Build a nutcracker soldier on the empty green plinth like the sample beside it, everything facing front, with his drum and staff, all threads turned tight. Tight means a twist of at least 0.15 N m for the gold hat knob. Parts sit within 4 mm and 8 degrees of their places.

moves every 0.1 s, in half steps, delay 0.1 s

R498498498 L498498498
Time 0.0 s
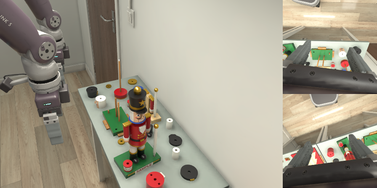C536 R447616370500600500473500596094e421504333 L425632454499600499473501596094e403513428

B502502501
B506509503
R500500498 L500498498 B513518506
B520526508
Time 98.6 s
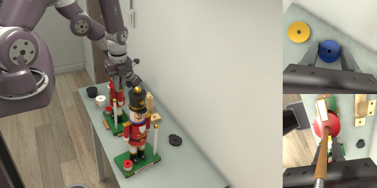C536 R481644454500600500590500543015e465521434 L499694527536585538572500431057e441588490

hold
hold
hold
R500486498 L498484500
R502462498 L498458498
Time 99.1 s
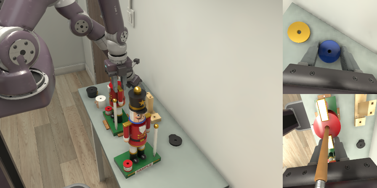C536 R481644454500600500590500543025e465521434 L499694527536585538572500431057e441588490

R517456485500498500500 L498432496500496500500
R546472464 L496418492500492500500
R571492448500498500500 L493414486500492500500
R583502444500496500500 L493412482500492500500
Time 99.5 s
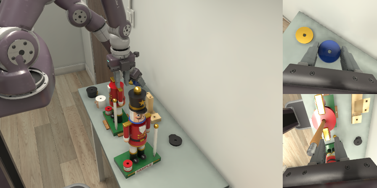C536 R485637451500600500590500544025e466516429 L499682527536585539574500433057e440577490

R583504442 L493412478500492502500
R581502442498496498500 L491416474500492502500
R581502442498496498500 L486414469500492502500
R581502442 L482414463500492502500
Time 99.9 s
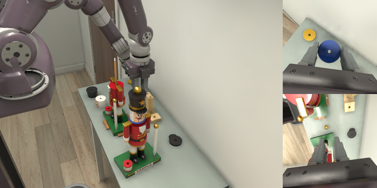C536 R503638439499600500589501546025e477518420 L498664523534585541577500437057e439559486

R581504442500498500500 L480412453500492500500
R579504444500496500500 L479414445500490500500
R572504450 L475416437500490502500
R556502461498498498500 L472418431500490502500
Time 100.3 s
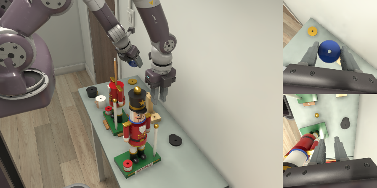C536 R520639428499600500588501548025e486523411 L494646513532585543581499441057e435541480

R533500474498498498500 L470424425500490502500
R513498489 L470428421498490502500
L468432420498490502500
L468434418498490502500
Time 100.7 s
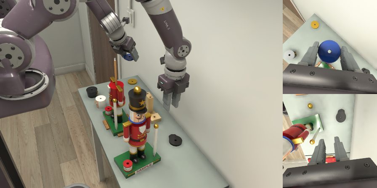C536 R529640422499600500587501549025e490526407 L489630498528585545585500447057e429527470

L468436418500490502500
L468436416500490502500
Re500502500 L468436416498490502500e476454465
Re498502500 L468436416498490502500e484448465
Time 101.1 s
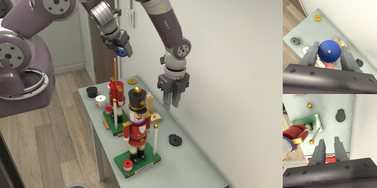C536 R529640422499600500587501549025e490526407 L484618483525584547588500452057e422516462

Re498502500 L470452427498490502500e496458468
L477482447500492500500
L484500469500496500500
L491502486
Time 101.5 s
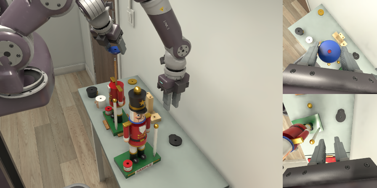C536 R529640422499600499587501549025e489526407 L478607466522585549591500459057e420509455

hold
hold
hold
hold
